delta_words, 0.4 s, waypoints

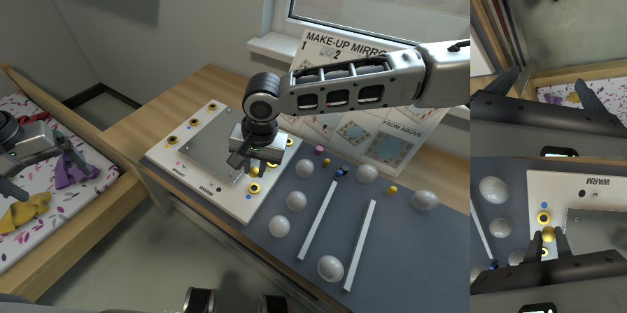R 46 409 278, 0 100 0, -95 0 32, 24. L -363 353 214, 0 100 0, -84 0 -55, 104. Base. Head 5 52. Camera 509, 0 79 62, 100 0 0

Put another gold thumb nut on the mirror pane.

R left 57 down 14 away 20 ccw 19 close 24 L right 1 tipaway 0 B500500500 E499499
